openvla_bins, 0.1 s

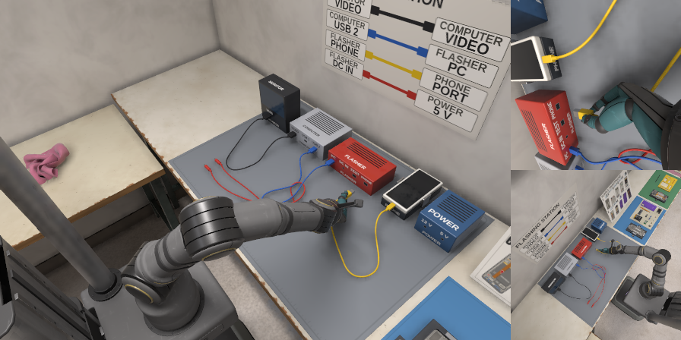R 247 76 957, 37 -60 71, 22 80 56, 2, tips 18 28 104, 15 48 106, 6 38 52. Base. Camera 796, -11 -70 -70

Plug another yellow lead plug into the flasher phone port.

128 128 128 128 128 128 0 128 125 130 128 132 130 128 128 128 128 128 128
